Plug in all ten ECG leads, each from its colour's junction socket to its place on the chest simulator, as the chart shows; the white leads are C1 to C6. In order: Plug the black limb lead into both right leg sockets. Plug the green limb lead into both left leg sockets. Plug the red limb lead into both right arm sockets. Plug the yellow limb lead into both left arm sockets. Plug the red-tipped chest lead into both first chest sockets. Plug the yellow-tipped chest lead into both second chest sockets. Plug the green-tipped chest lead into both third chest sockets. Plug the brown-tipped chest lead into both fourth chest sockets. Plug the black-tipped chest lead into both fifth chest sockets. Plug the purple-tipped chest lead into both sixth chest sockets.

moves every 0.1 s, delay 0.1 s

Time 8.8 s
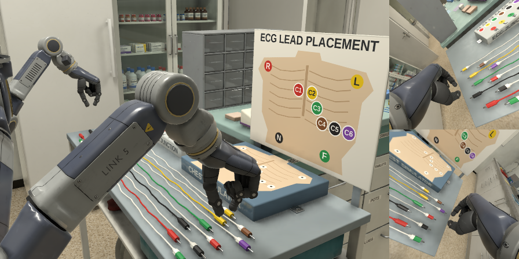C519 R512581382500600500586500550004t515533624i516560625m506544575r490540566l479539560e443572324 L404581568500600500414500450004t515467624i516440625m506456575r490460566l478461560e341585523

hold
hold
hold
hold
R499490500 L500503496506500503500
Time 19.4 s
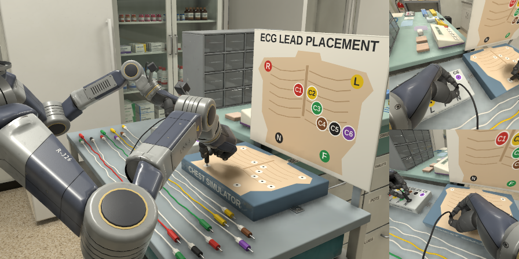C519 R507588462471580552586498550000t514538624i517558626m507545563r490543556l478542551e473569350 L488588513520581445410493457000t513463624i517443626m507455563r490457556l478458551e385583525

Ri502481492 L500505499t503481493i502517493
R499503500 L499503499
hold
hold
hold
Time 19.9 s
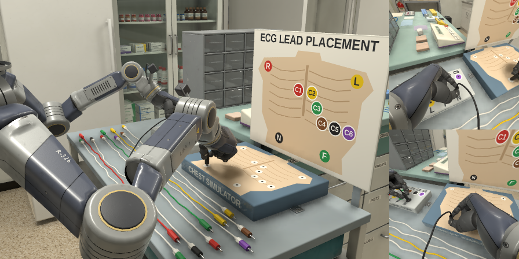C519 R508589462471580552586498550000t514538624i516558626m507545563r489543556l478542551e473570350 L488589513520581445410493457000t513463624i516443625m507455563r490457556l478458551e384583525

R499500500t502516494i503484494 L499501499t503484495i503515495
R499498501t501507498i501493498 L499498499t501493498i501506498
R499496501499500500500t500499500i500501500 L500495499501502499500t500501500i500499500
R498492501498501500500t500498500i499502500 L500492499502505497500t500502500i499498500
R498489502498502500500t500497500i499503500 L499489498502506496500t500503500i499498500
R498489502t500497500i499503500 L498489498502506496500t501502500i500498500
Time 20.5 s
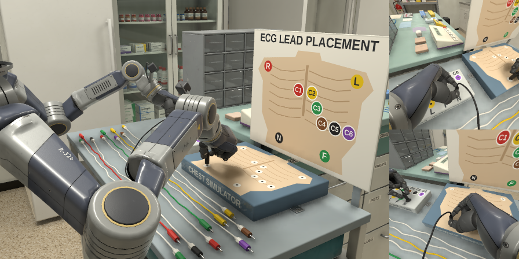C519 R508588462471581551587500550002t514535625i516560626m507545563r489543556l478542551e474568351 L488588513519582445408495460002t513465625i516441626m507455563r490457556l478458551e385583525

R498494501499501500500i500502500 L499493499502504497500
Rt501498500m500498503r500498504l501498502 Lt501501500m500500502r500501504l500500502
Rt501499500m500499503r500499503l500499503 Lm500501507l501502505
Ri500499500m500499507r500498507l501498506 Lt501500500m500501505r500503504l501503506
Rm500500504 Lm500501507r500501505l501501503
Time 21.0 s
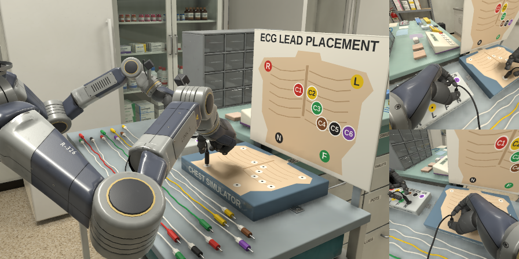C519 R507585463472582550588500548006t514532625i515562626m507544565r490541559l478540553e476566352 L488585513519582446406500466005t514467625i516439626m507455565r490458559l478459553e385582526

Rr500500504l500500503 Lm499501505r500501505l500500502
Rm499500502r500500502l500500502 Lm499500505r500500504l500500502
Rr500500502
Rt500505500i500494500m500500505l501499502 Lt500495500i500505500r500500501l501501502
Rt501505499i501494499l501500501 L499500500t501496499i500505499
